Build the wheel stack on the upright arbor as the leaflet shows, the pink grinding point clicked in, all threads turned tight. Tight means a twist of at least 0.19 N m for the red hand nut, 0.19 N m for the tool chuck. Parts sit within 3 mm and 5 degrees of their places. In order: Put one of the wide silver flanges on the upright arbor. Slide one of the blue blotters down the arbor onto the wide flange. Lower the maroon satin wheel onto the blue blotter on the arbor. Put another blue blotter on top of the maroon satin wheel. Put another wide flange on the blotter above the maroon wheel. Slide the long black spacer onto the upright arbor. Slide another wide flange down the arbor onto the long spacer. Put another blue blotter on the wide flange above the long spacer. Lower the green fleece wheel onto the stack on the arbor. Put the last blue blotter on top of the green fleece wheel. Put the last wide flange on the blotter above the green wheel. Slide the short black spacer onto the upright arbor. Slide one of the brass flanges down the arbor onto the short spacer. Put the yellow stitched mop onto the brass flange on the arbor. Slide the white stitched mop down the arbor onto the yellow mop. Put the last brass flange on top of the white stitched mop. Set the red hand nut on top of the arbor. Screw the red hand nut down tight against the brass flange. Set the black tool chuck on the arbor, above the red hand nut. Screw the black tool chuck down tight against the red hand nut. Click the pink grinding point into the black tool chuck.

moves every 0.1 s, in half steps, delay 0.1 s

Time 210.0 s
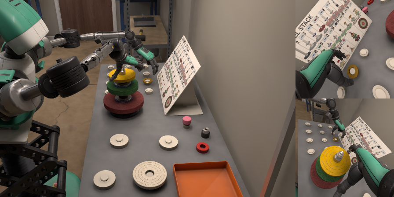C532 R472640528487598512563500578096t515464606i521630607m504630608r488630604l469625583e443585422 L498672605503600500410503543079t515500624i524406626m506406626r490459566l479461560e392626613

R532524400498488501500e484544421
R530530401498488501500e480546427
R529530400498488501500e476546431
R529532400500490500500e472544436
R529530400500490500500e468538442
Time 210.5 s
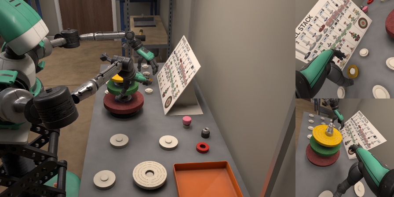C532 R481647501486598510555500584096t515464606i521630607m504630608r488630604l469625583e438597402 L498672605503600501410503543079t515500624i524406626m506406626r490459566l479461560e392626614

R528532400498490501500
R530530401498488501500
R530530401500488500500
R530532401500490500500
R529530400500490500500e476520474
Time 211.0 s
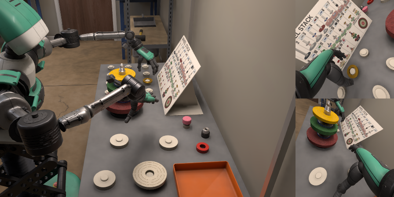C532 R489656473485598509546499589096t515464606i521630607m504630608r488630604l469625583e428609387 L498672605503600501410503543079t515500624i524406626m506406626r490459566l479461560e392626614

R529530400498490501500
R530530401498488501500
R530532401500488500500
R530530401500490500500
R529532400500488500500
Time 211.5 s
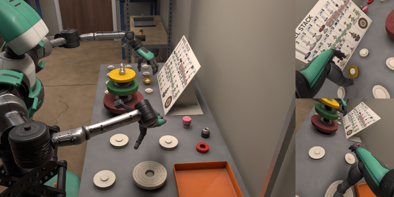C532 R497663449484598507537499593096t515464606i521630607m504630608r488630604l469625583e424613383 L498672605503600501410503543079t515500624i524406626m506406626r490459566l479461560e392626614

R528532402499488498500e506506504
R525530413497490499500
R522526428498494501500
R510528459498496501500
R502526486
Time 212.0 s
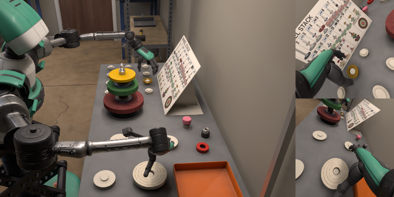C532 R503671427483598506530499595096t515464606i521630607m504630608r488630604l469625583e426616384 L498672605503600501410503543079t515500624i524406626m506406626r490459566l479461560e392626614

R497516499
hold
hold
hold
hold
R496520500
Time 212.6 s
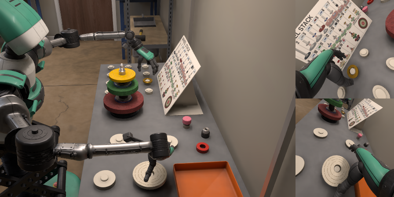C532 R503674426483598505529500596096t515464606i521630607m504630608r488630604l469625583e426617384 L498672605503600501410503543079t515500624i524406626m506406626r490459566l479461560e392626614

R492540502
R490554503
R490554503
R490548503
R492538502
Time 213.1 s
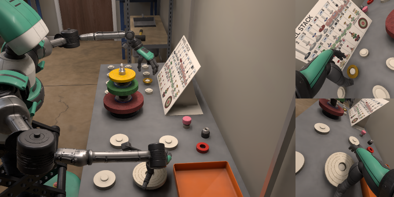C532 R501686427483598505529500596096t515464606i521630607m504630608r488630604l469625583e426619384 L498672605503600501410503543079t515500624i524406626m506406626r490459566l479461560e392626614

R496522500
Re501492502
hold
hold
hold
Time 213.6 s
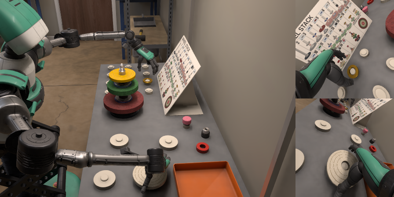C532 R500690427483598505529500596096t515464606i521630607m504630608r488630604l469625583e426620384 L498671605503600501410503543079t515500624i524406626m506406626r490459566l479461560e392626614

Rt500503503i500497503m500498503r500498502l501498503
Rt500508508i500491508m500492508r500492507l502493508
Rt500512509i500487510m500489509r500489510l503491510
Rt500511508i500486510m500487509r500488509l502490510
Rt500500501i500486509m500487508r500487508l501490509
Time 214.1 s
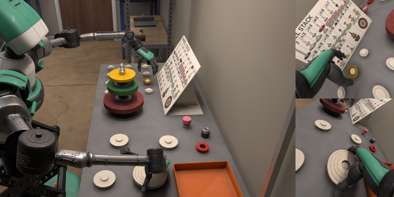C532 R500689426483598505529500596096t515470612i521620616m504621616r488622613l471618592e426620384 L498672605503600501410503543079t515500624i524406626m506406626r490459566l479461560e392626614

Rt500495495i500499501m500488507r500488507l500489509
Rt500502500i500495501m500502498r500497502l500497502
Rt500507503m500506496
Rt500509506i500493503m500501498r500499501l500499500
Rt499506503m500498501
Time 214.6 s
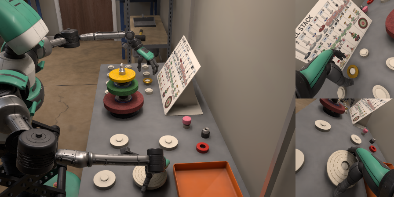C532 R500689427483598505529500596096t516471613i521615618m504617619r488612619l472609599e426620384 L498672605503600501410503543079t515500624i524406626m506406626r490459566l479461560e392626614

Rt499502501i500492504
hold
Rt500501501i499490504m500499501
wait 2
R498486501t499502501i499488504m500498500
R498468501
R499444503t499504502i499487505m500497501
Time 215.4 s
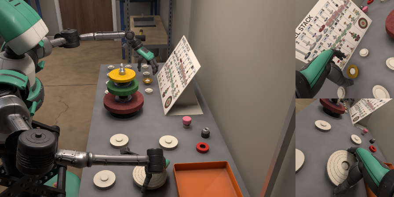C532 R500689427483598505529500596096t516474615i521615619m504613621r488609621l472606600e426620384 L498672605503600501410503543079t515500624i524406626m506406626r490459566l479461560e392626614

R497426508500502500500
R492418529500504500500t500505502i499486505m501497501
R485422555500506500500t499504501i499484505m501496500
R478432576500508500500i499482506m501495501 L500500500
R474440585500510500500t497504501i499481506
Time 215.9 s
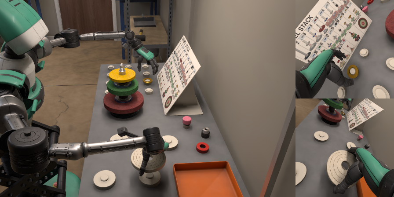C532 R498670435484599505533500595096t517478617i522615619m504613621r488609621l472606600e422615381 L498672605503600501410503543079t515500624i524406626m506406626r490459566l479461560e392626614

R473446592500510500500
R474450594501510502500t497505502i499479506m500493501e508478507
R474450594501510502500t498506502r500499500e513474511
R472450595500510500500e516474514
R472452595502510499500t499508503i498479506m501493502e518476518
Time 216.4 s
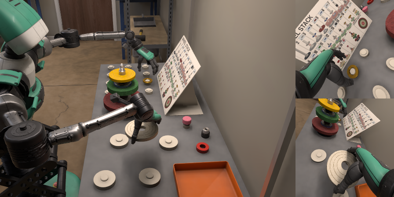C532 R492657456484598507540500591096t515478617i522614619m504612621r488609621l472606600e423611383 L498672605503600501410503543079t515500624i524406626m506406626r490459566l479461560e392626613

R472452595502510499500t498509503i498477506
R471450593500510500500
R471452593500510500500t498511504m501492502
R472450595500510500500t498512504i498476506r500501500e531460543
R474450594502510499500e528454546
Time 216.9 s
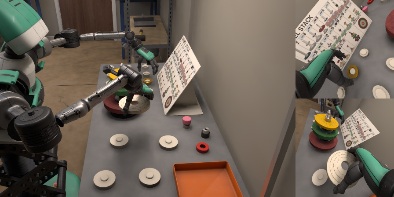C532 R484644484485598508549500587096t515477617i522613619m504611622r488609620l472606600e431602392 L498672605503600501410503543079t515500624i524406626m506406626r490459566l479461560e392626614

R472450595502510499500e529456552
R472450595502510499500e527456556
R472450595500510500500e524450564
R473452592500510500500t499512504i498475507m500491502e520448569
R472450595500510500500
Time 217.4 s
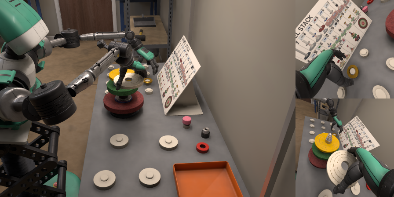C532 R478632506485598509556500583096t515477617i522613619m504612622r488610620l472606600e437592404 L498672605503600501410502543079t515500624i524406626m506406626r490459566l479461560e392626614

R472452595502510499500
R472454595502510499500
R473460592502512499500i499473506m501491501e501456580
R475486583502510499500e499466572
R480514566e501484555
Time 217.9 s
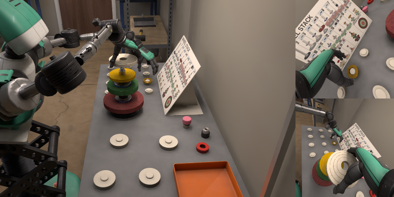C532 R471621531486598511564500577096t516477617i521613620m503611622r488610620l472606600e440580424 L498672605503600501410502543079t515500624i524406626m506406626r490459566l479461560e392626614

R490532537500502500500t498513504i498477506
R497534511
R499530498
R499524498i498474506m501491502
hold
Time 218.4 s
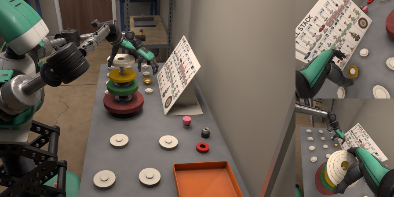C532 R468627540487598511566500575096t516477617i522613620m504611622r488610620l472606600e441579432 L498672605503600501410502543079t515500624i524406626m506406626r490459566l479461560e392626614

R500504500
Rt497513504i499475506
hold
hold
R499512498
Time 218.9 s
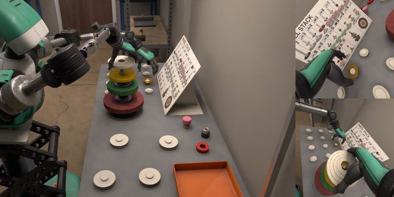C532 R468629540487598511566500575096t516477617i522613620m504611622r488610620l472606600e441580432 L498672605503600501410503543079t515500624i524406626m506406626r490459566l479461560e392626614

R501528497
R502534499
R502532499e503504501
R500524500
R499514498
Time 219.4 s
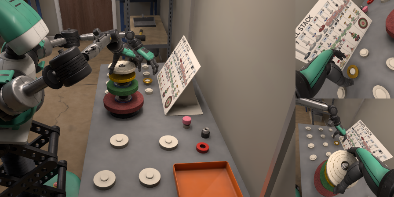C532 R468636540487598511566500575096t516477617i522613620m504611622r488610620l472606600e442581432 L498672605503600501410503543079t515500624i524406626m506406626r490459566l479461560e392626614

R501508502
R504506503
R502504499
R501502493t498513504i498474506
R497502495i498475506
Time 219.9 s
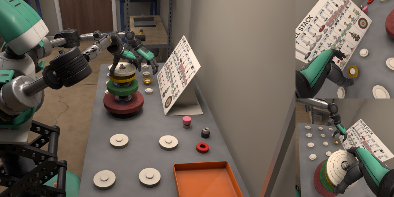C532 R469638540487598511566500575096t516477617i522613620m504611622r488610620l472606600e443582432 L498672605503600501410503543079t515500624i524406626m506406626r490459566l479461560e392626614

R494502496
R494502501
R496502505
R501500506
R505498504
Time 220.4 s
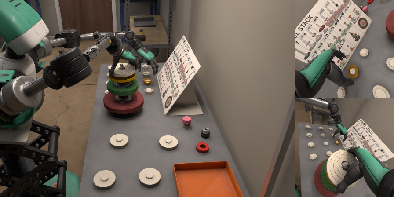C532 R468639540487598511566500575096t516477617i522613620m504611622r488610620l472606600e443582432 L498672605503600501410502543079t515500624i524406626m506406626r490459566l479461560e392626614

R503500501t498513504i498473506
R500502500
R499506498i498475506
R499508498
R500508500
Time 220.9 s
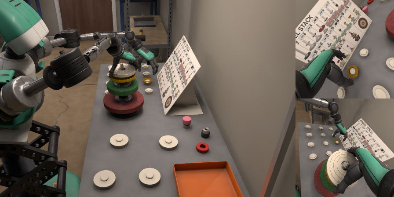C532 R468640540487598511566500575096t516477617i522613620m504611622r488610620l472606600e443582432 L498672605503600501410503543079t515500624i524406626m506406626r490459566l479461560e392626614

R498508501t498512505i499482506m501493502
R498506501t498503502i500494503m500498501
R500506500t500500499i500500499m500501500r500501500l500501500
R500500500t501500499i500500499m500501499r500502499l500502499
Rt499500499i500501499m500501498r500502498l500502498
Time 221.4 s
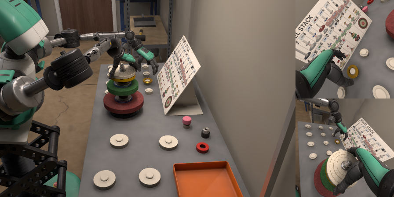C532 R468641540487598511566500575096t516475616i522615618m504613622r488610620l472607600e443583432 L498672605503600501410503543079t515500624i524406626m506406626r490459566l479461560e392626614

Rt499498499i500501499m500502498r500503498l500502498
Rt500496497i499505497m500507495r500507495l500507495
Rt498491492i499512490m500512491r500512491l499511491
Rt498490488i499513490m500514489r500514489l498513487
Rt499493492i500508493m500510492l498509490
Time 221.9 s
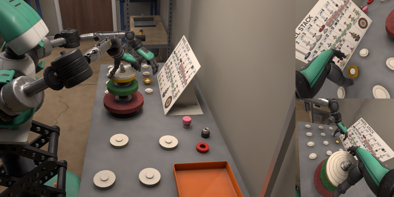C532 R468641540487598511566500575096t514465608i521627610m504625612r488623611l471618591e443583432 L498672605503600501410503543079t515500624i524406626m506406626r490459566l479461560e392626614

Rt501498497r500508494
R499496498t501500501 L500502500
R507482492l499503496e495492494 L502518504
R519468484500502500500 L504538507
R543472465499508498500 L504552507
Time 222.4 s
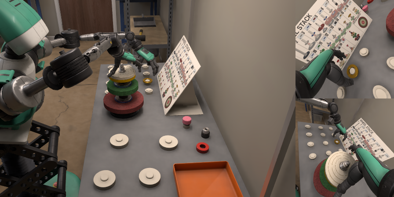C532 R469639539487598511566500575096t515463606i521629607m504630608r488631605l470623586e443582432 L498674606503600501410503543079t515500624i524406626m506406626r490459566l479461560e392627613

R567488446497516499500l500502498 L504554507e504514495
R581508434495522498500 L502548504
R582524431495526498500e498508474 L501536502
R582532431495526498500e497506477 L500522500
R580536432496524497500 Lt500497500i500502500m500502500
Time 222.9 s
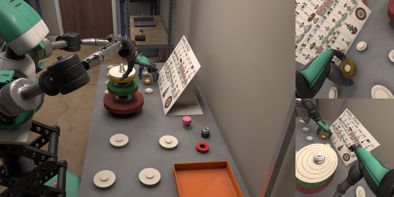C532 R488639524490599510578501563096t515463606i521629607m504630608r488631605l469625583e442584425 L499686607503600501410502543079t515500624i524406626m506406626r490459566l479461560e394630612

R582538431495522496500 Lt500492500i500508500m500508500
R582540431495522498500 Lt500488500i500511500m500512500
R582536433495522498500e506516495 Lt500489500i500511500m500512500
R582538433494524496500 Lt500489500i500511500m500512500
R581536434495524496500 Lt500501500i500506500m500505500
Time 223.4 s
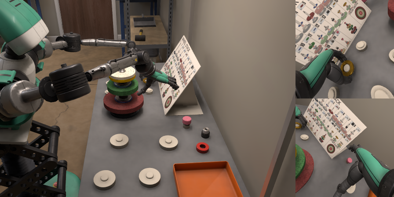C532 R510649506493599508589502546096t515463606i521629607m504630608r488631605l469625583e444589420 L499687607503600501410502543055t515489625i524418626m506419626r490459566l479461560e394631612

R581536434496522497500 Lt500501500i500500499m500501500
R582538431495522498500 Lt501491499i500503499m500503498r500500499l500500499
R581538434494524496500e512522514 Lt501480498i499506499m500507498r500500497l500500497
R581538434495524496500e515522521 Lt501476496i499511499m500510497l501500497
R581534434495522496500 Lt501478497r500500497
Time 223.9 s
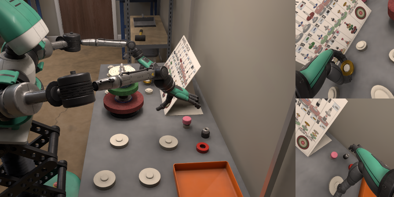C532 R531659489497600505597502526096t515463606i521629607m504630608r488631605l469625583e447595422 L499687607503600501410502543051t515487624i524420625m506421625r490459564l479461558e394631612

R581536434495524496500 Lt501477496i499514498m500513497r500500497l501499497
R581538434494524496500e521558532
R580538437494524496500e521562545 Lr500500497l500500498
R572538443496522497500e518560558 Lr500500497l500500498
R549534464e509546549
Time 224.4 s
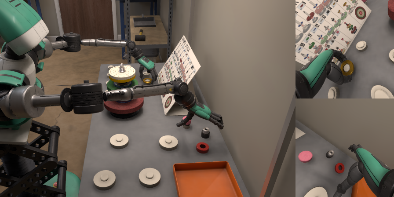C532 R552669471499600501600501505096t515463606i521629607m504630608r488631605l469625583e452608430 L499687607503600501410502543050t515487624i524421625m506422625r491460560l479461554e394631612

R524534481499504498500
R508520494 Lr499499498l500499498
R502508499
hold
R498498501499500498500
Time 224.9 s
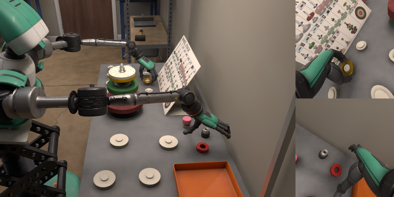C532 R557675467499600500600501502096t515463606i521629607m504630608r488631605l469625583e454615438 L499687607503600501410503543050t515487624i524421625m506422625r490459557l479460552e394631612

R498498501 Lt502476496r500498499l500499499
R500498500
hold
hold
L500484500
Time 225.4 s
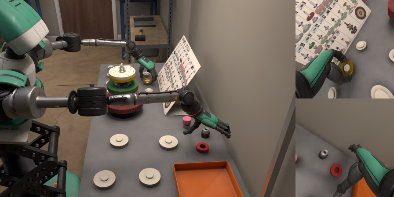C532 R557675467500600500600500502096t515463606i521629607m504630608r488631605l469625583e454615438 L499687607503600501410502543050t515487624i524421625m506422625r490457556l478459551e394631612

L500468500
L500444500
L497426499
L498410496
L495406491
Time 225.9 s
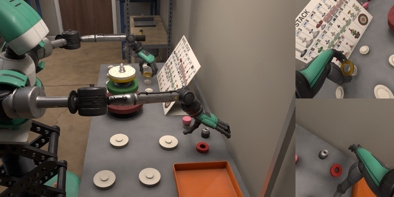C532 R557675467500600500600500502096t515463606i521629607m504630608r488631605l469625583e454615438 L499672607503600501410503543050t515487624i524421625m506422625r490457556l478459551e393626613

L487408475e488464508
L481414458
L473424439
L468432429
L463440420
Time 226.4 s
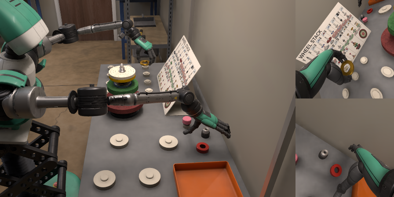C532 R557675467500600500600500502096t515463606i521629607m504630608r488631605l469625583e454615438 L495653597503600501410503543050t515487624i524421625m506422625r490457556l478459551e390620615

L462446416
L462450412
L462452412e492476502
L462452412
L460452413t503476496m500512498
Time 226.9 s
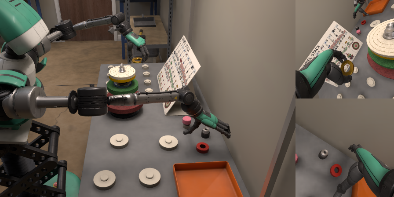C532 R557675467500600500600500502096t515463606i521629607m504630608r488631605l469625583e454615438 L485639575504600501410503543050t515487624i524421625m506422625r490457556l478459551e387615617

L460452413498500501500
L462452412
L462452412
L462454412
L462458418e526468480
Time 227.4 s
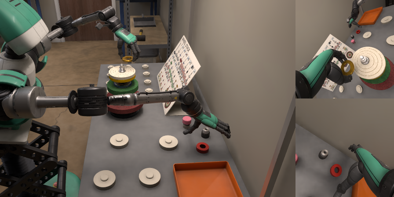C532 R557675467500600500600500502096t515463606i521629607m504630608r488631605l469625583e454615438 L474627552503600500410503542050t516487625i524421625m506422626r490457556l478459551e390610614

L467466427
L477488451
L489508474
L496520493
L499520498
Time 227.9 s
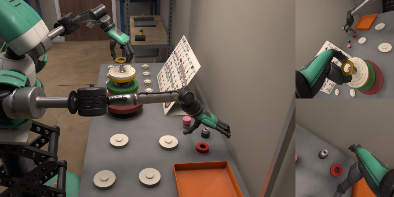C532 R557675467500600500600500502096t515463606i521629607m504630608r488631605l469625583e454615438 L468624538503600500410503543050t516487625i524421625m506422626r490457556l478459551e394605611

L500512500
hold
Lt500476495m500511497
hold
hold
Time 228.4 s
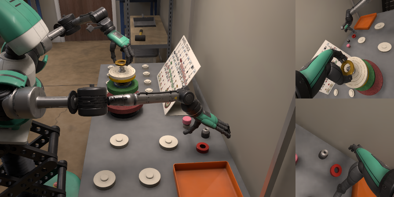C532 R557675467500600500600500502096t515463606i521629607m504630608r488631605l469625583e454615438 L469626538503600500410503543050t516487624i524421625m506422626r490457556l478459551e394606611

L499514503
L500528504
L499534503
L500528500
L500522500
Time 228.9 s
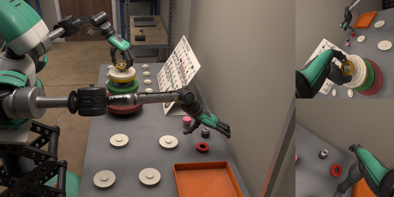C532 R557675467500600500600500502096t515463606i521629607m504630608r488631605l469625583e454615438 L469632539503600500410503543050t515487624i524421625m506422626r490457556l478459551e393609613

L500514500
L500508500
L498504501t501482498i498510499m500509498
L498500501t500494500i499503500m500503500
L499496498t500501500i500499500m500499500
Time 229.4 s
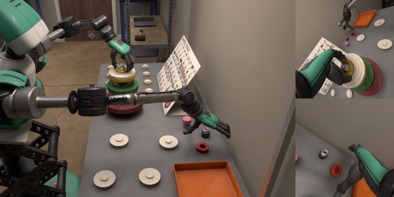C532 R557675467500600500600500502096t515463606i521629607m504630608r488631605l469625583e454615438 L469635539503600500410503543051t515488624i524421625m506422626r490457556l478459551e393610613

L499494498t500501500
Lt500501500i500498500m500498500
L498496501t500501500i500498500m500498500
Lt500504500i500494500m500494500r500501501l500501501
Lt500509500i500490500m500489500r500501502
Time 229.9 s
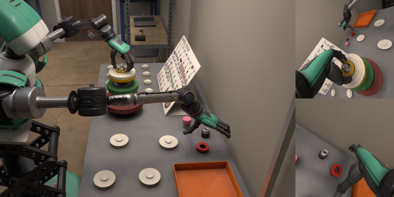C532 R557675467500600500600500502096t515463606i521629607m504630608r488631605l469625583e454615438 L469634539503600500410503543058t515491624i524417625m506418626r490457556l478459551e393610613

Lt500510500i500489500m500487499r500502506l500501504
Li500492500m500491499r500501504l501501504
Lr500503504l501501506
L500498500r500502503
Rt501502502i500497503m500499501r500498501 Lr500501503l500500504
